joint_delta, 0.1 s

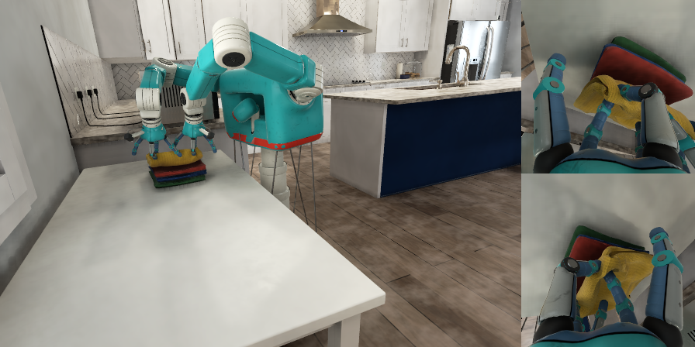R joints 106 17 -99 68 -72 94 8, 477 -63 123, -7 -39 -92, -50 -78 37, 2, tips 0 -18 120, 75 0 122, 0 -3 121, -83 0 119. L joints 111 34 -102 113 -73 37 151, 342 -35 119, -7 -40 -91, 49 78 -38, 2, tips 0 23 121, 76 0 122, 0 7 119, -75 0 122. Torso joints 385. Base. Camera 762 999 374, -54 -78 -32, -81 58 -6

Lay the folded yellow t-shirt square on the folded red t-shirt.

R492484496483495496499498t500526482i500500499m500466460r498500498 L493501489502488494500498t500472482m500531463r500500500 B500500500
